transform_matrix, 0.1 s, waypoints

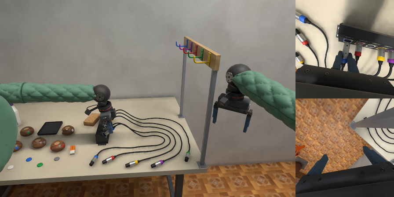R 850 -198 202, 0 0 -100, 0 100 0, 110. L 691 334 66, 8 -11 -99, 79 62 0, 17. Camera 103 -313 644, 74 52 -43, 57 -82 -1
right matrix: -1.000 0.001 -0.002 0.850 0.001 1.000 -0.002 -0.198 0.002 -0.002 -1.000 0.202; gripper: 0.110
left matrix: -0.613 0.785 0.082 0.691 0.778 0.619 -0.108 0.334 -0.136 -0.002 -0.991 0.066; gripper: 0.017

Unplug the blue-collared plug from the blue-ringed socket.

right matrix: -1.000 0.001 -0.001 0.850 0.001 1.000 -0.001 -0.198 0.001 -0.001 -1.000 0.202
left matrix: -0.678 0.733 -0.054 0.644 0.732 0.680 0.045 0.314 0.070 -0.009 -0.997 0.076; gripper: 0.000
